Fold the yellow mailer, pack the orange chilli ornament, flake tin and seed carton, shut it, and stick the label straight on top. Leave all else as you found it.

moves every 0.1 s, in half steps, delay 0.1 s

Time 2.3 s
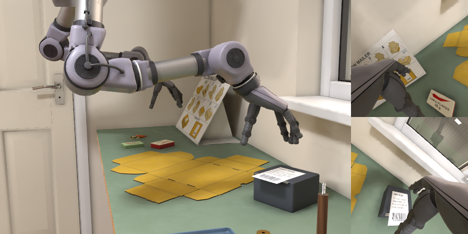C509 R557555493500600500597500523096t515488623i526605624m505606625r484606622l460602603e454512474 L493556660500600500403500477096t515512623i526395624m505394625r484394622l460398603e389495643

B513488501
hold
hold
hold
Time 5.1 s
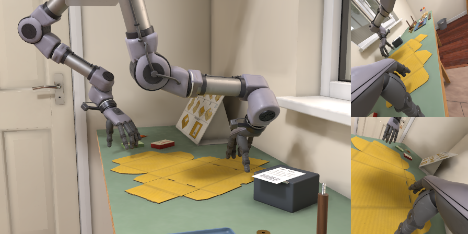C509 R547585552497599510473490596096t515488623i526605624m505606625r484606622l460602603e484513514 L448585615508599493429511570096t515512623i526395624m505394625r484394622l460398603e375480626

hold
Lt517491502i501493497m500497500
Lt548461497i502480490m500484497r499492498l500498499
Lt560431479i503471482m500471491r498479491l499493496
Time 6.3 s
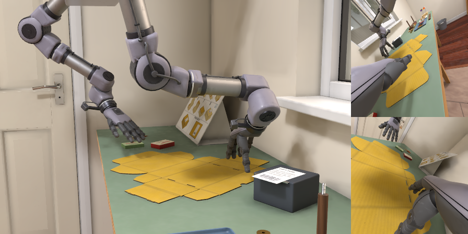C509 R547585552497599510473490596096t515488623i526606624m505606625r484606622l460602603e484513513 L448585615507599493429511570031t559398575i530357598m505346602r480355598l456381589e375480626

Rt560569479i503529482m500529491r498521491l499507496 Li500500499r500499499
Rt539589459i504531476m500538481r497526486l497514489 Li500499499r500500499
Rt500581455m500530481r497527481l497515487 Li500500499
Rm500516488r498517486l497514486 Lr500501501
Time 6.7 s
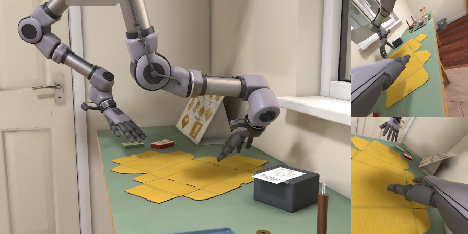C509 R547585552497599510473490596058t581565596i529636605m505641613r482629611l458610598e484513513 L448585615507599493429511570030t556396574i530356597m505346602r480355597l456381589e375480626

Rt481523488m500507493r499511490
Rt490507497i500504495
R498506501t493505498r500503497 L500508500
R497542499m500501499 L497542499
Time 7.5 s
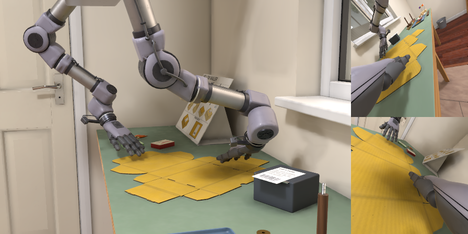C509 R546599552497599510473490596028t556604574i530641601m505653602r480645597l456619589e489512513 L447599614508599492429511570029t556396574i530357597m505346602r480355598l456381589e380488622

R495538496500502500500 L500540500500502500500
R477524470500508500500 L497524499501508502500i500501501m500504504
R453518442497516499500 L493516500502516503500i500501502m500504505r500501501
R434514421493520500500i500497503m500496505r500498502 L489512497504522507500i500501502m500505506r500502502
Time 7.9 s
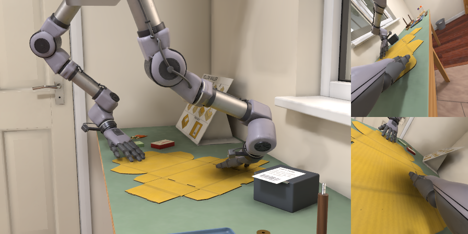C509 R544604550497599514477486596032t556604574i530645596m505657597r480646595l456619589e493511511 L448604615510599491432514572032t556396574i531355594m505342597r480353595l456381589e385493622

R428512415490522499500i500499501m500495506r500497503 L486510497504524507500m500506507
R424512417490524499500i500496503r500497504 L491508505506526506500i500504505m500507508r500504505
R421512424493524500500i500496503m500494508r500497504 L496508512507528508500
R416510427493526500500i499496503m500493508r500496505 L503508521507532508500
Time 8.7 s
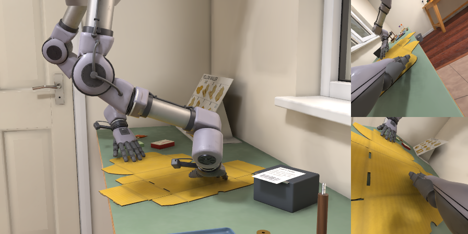C509 R517604525502599514515486598032t555604574i530644594m505658597r480647595l456619589e452514488 L451604620507599487464515592032t556396574i531354594m505343596r480353595l456380589e394498627

R426510463492528502500m500490512r501494507 L544510539509532506500i499506507m500509510r501506507
R428510469492528502500i500498502m500490512r501495506 L552510536509530504500i499507508m500510511
R429510471493530504500i500498503m500489513 L557510533510530505500m500510512r501507507
R429510475491530505500m500486515r501493508 L564510529510530505500i499507508m500511512r501507507
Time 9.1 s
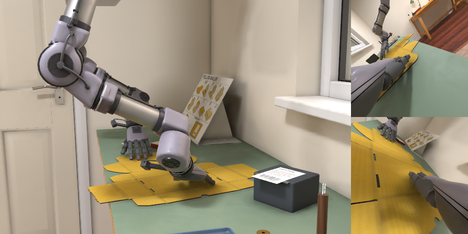C509 R504604519506599513537486592032t556604574i530644593m505658596r480647595l456619589e435509483 L461604626504599485486515598032t556396574i531355595m505344597r480354596l456380589e406504631

R434510477491530505500i500498504m500485516 L569510521512530504500i499507508m500511512
R434510479493530504500m500484516r501492509 L572510515512530504500m500511513r501506507
R433510478492530507500i500497504m500485516r501492509 L578512509512530504500i499507507m500511513r501506507
R435510478492530507500m500484516 L582512504513530502500m500512514
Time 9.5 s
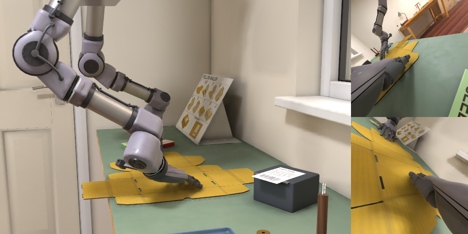C509 R493604515509599512557485581031t556604574i530644595m505657598r480646596l456620589e423502482 L475604630500599484509516598031t556396574i530356596m505344599r480355597l456380588e424511630

R440512482492528507500m500484516r501492508 L579512499513526502500m500514514
R457512486492518507500i500497503m500483517r501492508 L553512498515514502500i499507507m500515514
Ri500497504m500482517r501492508 L521512499m500515514
R484514493m500482517 L501512502514496501500m500513513r501505505
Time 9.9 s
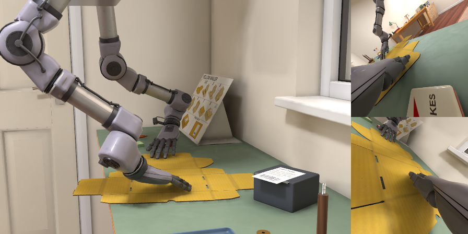C509 R485604513511599510569485571030t556604574i530643596m505655599r480644598l456620588e414496483 L487604629497599484526516595030t556396574i530357597m505345600r480356599l456380588e443514626

Rm500482517 L501514502i499506507m500514514
Rm500481517 Lm500514514
Rm500481518 Li499506506r501504504
Li499506506m500515514
Rm500480518r501494507 Lm500515515
Li499505505
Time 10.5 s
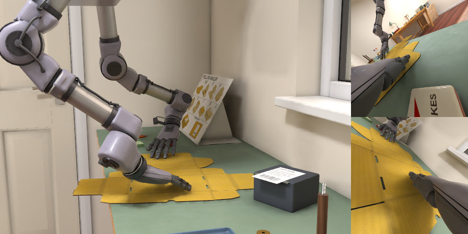C509 R485603513512599510569485571030t556604574i530643597m505655600r480644598l456620588e414496483 L487604629497599484526517595029t556396574i530358598m505346601r480356599l456380588e444514626

Rr501494506 L502514503m500516515r500503503l500498497
R486512492m500479518r501495506 L502512503m500516515
R489494493m500479519 L499494503
R497476495495494510500r501495505 L493474500513492499500i499504505m500516515
R532472506495480508500i500501500r501496504 L469470491512480500500i500503503r500500501
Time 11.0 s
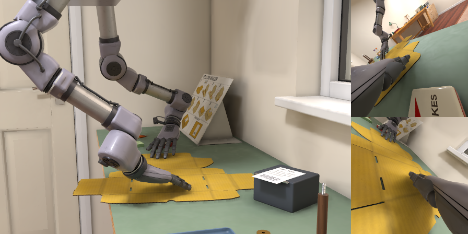C509 R485602513511599510569485571028t556604574i530642598m505652603r480642601l456620588e413496483 L488603629497599484526516595027t556396574i530359600m505348603r480358600l456380588e442514626

R572478519494464506500i500502498m500484513r500502498 L443476483510468501500i500497497m500512510r500497497
R607486526496452505500r499506494 L421486473507460500500i501496495
R623492529496446505500m500496503r499506493l500502497 L413492468504456500500i501495495m500503502r500498497
R621496530497442502500m500499500r500504496 L409494457502456499500m500500499
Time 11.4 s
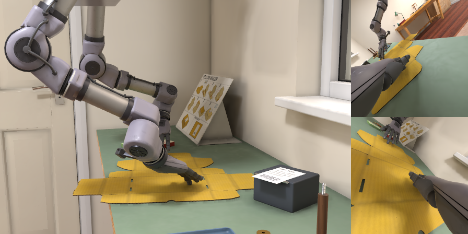C509 R497598516507599510552488585020t556604574i530643598m505636618r480640603l456620588e422502483 L478598626499599489507511599020t556396574i530359600m505362616r480357599l456380588e422511626

R608496535497442502500m500503497r500503496 L410496447500458500500m500496497
R590496544497442502500m500504497 L409498426500462500500m500493495
R569498549498442501500m500506496 L417500410500468500500m500489490
R555498556499442503500m500510492 L427500395500470500500m500490491
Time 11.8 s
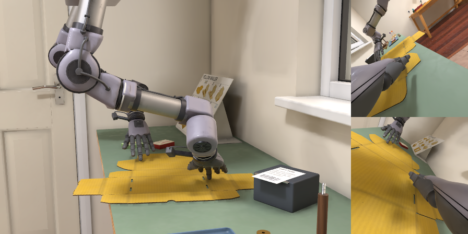C509 R519597523502599510513489599021t556604574i530643597m505638616r480642601l456620588e448513486 L460597615502599490478510597023t556396574i530357597m505359613r480356597l456380588e398502622

R550498559499442503500m500510491 L443500387500470500500m500491491
R543500567500440500500m500508492 L461502388500470500500
R536506567500442500500m500507492 L475506393500472500500
R528516562500450500500 L486516408499474498500
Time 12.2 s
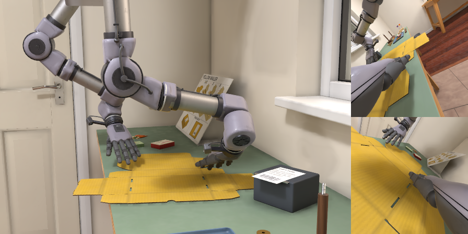C509 R529597535497599510471490595027t556604574i530643597m505649607r480642601l456620588e470516500 L447597592504599491458510590029t556396574i530357597m505347603r480356597l456380588e385495600

R520524549500462500500 L495526430499480498500
R508534528500478500500 L498536462500490500500
R499540510 L498540489
R466530495498508501500m500499501r500502497 L481530523500510500500
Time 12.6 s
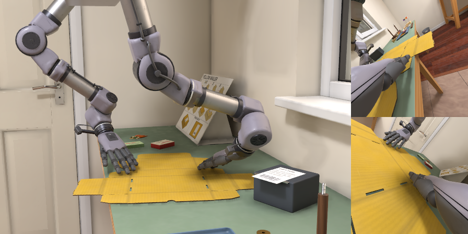C509 R534601545495599509445489583029t556604574i530643597m505653602r480642601l456620588e487513512 L446602578506599491445510583030t556396574i530357597m505346601r480356597l456380588e386493585

R429522487497522499500m500499502r500500499 L458518551501522502500i500500499
R409518473495528499500r500501499 L452512564505528504500i500502502m500504505r500501502
R419514458493532500500r500499500 L468508559506532506500i500503504m500506507r500502503
R447512443492532498500i500497503m500495506r500499500 L506508545505534504500i499505507m500509511r500503504
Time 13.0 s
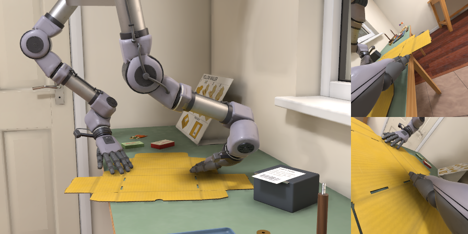C509 R524604544495599513456486588032t556604574i531645594m505658596r480647596l456620588e476515508 L441604585507599488455514588034t556396574i531353592m505341594r479352593l456380588e386495596

R465510437492530498500m500494508 L529508536507534503500i499506508m500510512r501505507
R477508435492530498500i499496505m500493509r500498501 L545508531508532505500i499507508m500510513
R484508435492530498500i499496505m500493508r500498502 L556508531508532505500i499507508m500511513r501506507
R485508441492532498500m500490511r500497502 L565508533508532505500i499507508m500512513r501506507
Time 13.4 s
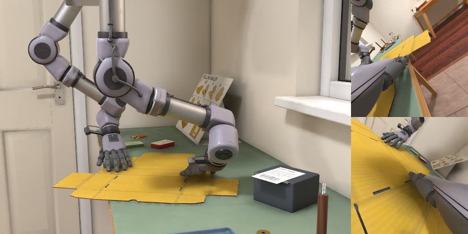C509 R517604534497599514477486596033t556604574i531646594m505658596r480647594l456620588e461516497 L444604591504599486477514596033t556396574i531354593m505342595r480352594l456380588e391500602

R482510448491532501500i499495506m500490512r500498501 L566510535509530504500i499507507m500512513r501506507
R477510453491532501500i499494507m500492510r500499500 L564510536511530503500i499507507m500511512r501505506
R472510461491532501500m500491511r500499499 L563510539511530503500i499507507m500510511
R465510465491532501500i499494507m500488513r500500498 L562510540512530504500m500510512r501505505
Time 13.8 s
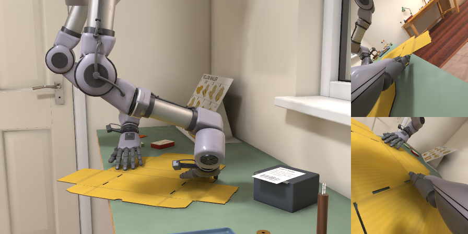C509 R514604525500599514499486599032t556604574i531645594m505658596r480647595l456620588e452514488 L457604597502599484500516599031t556396574i530356595m505343598r480354596l456380588e404508605

R461510470491534501500i499493508m500487514r500500498 L562510540513530502500m500511512
R460510473489532502500r500501497 L564510536513530502500m500512513
R458510474489532502500i499493508m500487514r500502496 L567510534513530502500i499507508m500513514r501506506
R464512475490532503500m500486515r500502495 L572510527512528500500m500514515
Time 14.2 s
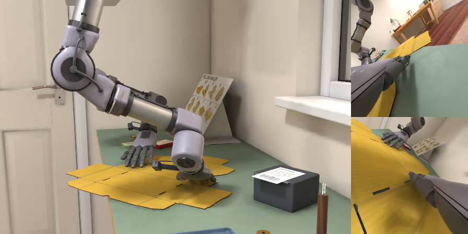C509 R508604520503599514522485597032t556604574i530645595m505657597r480647595l456620588e441511483 L469604603498599484523516596031t556396574i530356595m505343598r480354596l456380588e420513607

R463512473490532503500i499492508r500503494 L578510521513530499500m500515515
R467510473490532503500m500485516r500503493 L583510513513530499500i499508509m500516516
R467510473490532503500i499492509m500484517 L586510507513528499500r501506506
R465512477491532505500i499492509m500483517r500499500 L584510503512528497500m500517517r501506507
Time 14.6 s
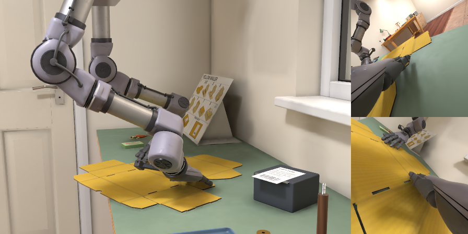C509 R502604517506599513543485589032t556604574i530644595m505657598r479649592l456620588e431507481 L483604606494599485545516588031t556396574i530356596m505344599r480355597l456380588e440516607

R463512481491532505500m500483517r500498504 L580510501514528496500r501507507
R457512486491532505500m500482518r500497506 L577512500513528494500i499508508m500517517
R451512492491534505500m500481518r500497505 L573512500513528494500m500518517r501505506
R445512498492532507500i499492508m500481518r500497504 L568512501512526493500r501506506
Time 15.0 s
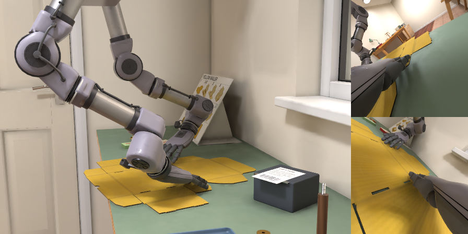C509 R497604515509599512562485577031t556604574i530644596m505656599r479648593l456620588e423502482 L498604606491599486564517575030t556396574i530357597m505345600r480356598l456379588e462514604

R441512503494530509500m500480519 L558512500514526492500r501505506
R453514503492520510500i499492508m500480518 L539512502514518492500m500518517r501505505
Rm500480518r500499501 L519514505i499507507m500519517
Rm500479519 Lr501504504
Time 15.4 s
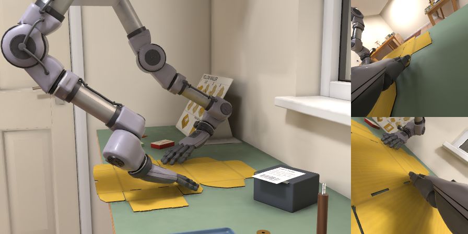C509 R489604516512599510576485563030t556604574i530643598m505655600r480646596l456621588e415498488 L508604605488599489577516562029t556396574i530358598m505345601r480356599l456379587e480508603

Ri499493507
R482512494 L505512509i499506507m500520518
R482488490m500479519 L506498513l500500499
R486460485i499494506m500479519 L502480515i499506506r500503504
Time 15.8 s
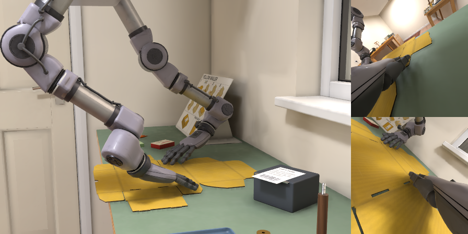C509 R489603516512599509576485563029t556604574i530642598m505654601r480645597l456621587e414497488 L509604605488599489577516562029t556396574i530358598m505346601r480356598l456379587e481507603

R492438484m500482515 L497468518i499506505r500502502
R499428487496502505500i501505495m500489508 L497462518i500500499m500515512r500498498l500500499
R500450493i501506494m500509493l500500499 L497474514i501494494r500497496
R500478496i501506494m500516486 L499488505i501493493m500497498r500496496l499497496
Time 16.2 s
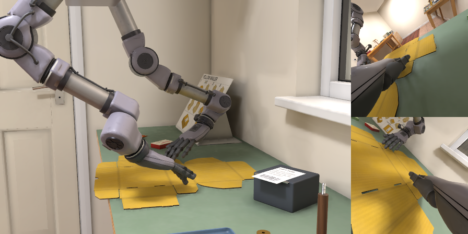C509 R487592513509599507576489564016t556604574i530637603m505634619r480645597l456621587e408492489 L509597607491599492577512563018t556396574i529364604m505362616r480359602l457381590e472511601

Rm500516486 Lm500487489
Rm500510490l500500499 L501500502m500485487
Li500499499m500488488
Rl499503496 Lm500493493
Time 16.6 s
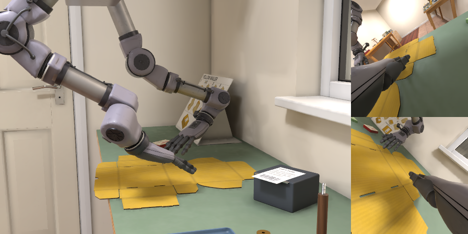C509 R487590513508599506577490563028t556604574i530643597m505651604r480645597l457619590e406490489 L509596608492599493577510563025t556396574i530357597m505354609r480355598l456381589e470512601

Rl499504495
R501502502 L499502503
hold
R498502501
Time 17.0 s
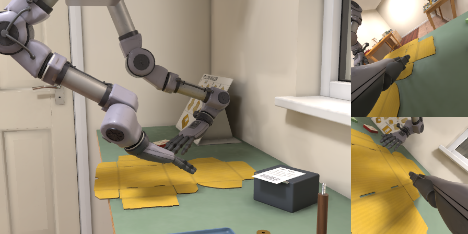C509 R487590513508599506577490563029t556604574i530643597m505653602r480645597l456619589e406490490 L509596608492599494577510563029t555396574i530357597m505347602r480355598l456381589e470512601

hold
hold
R503514501500492500500 L475504489500486500500
R506526499500486500500 L452508478500472500500
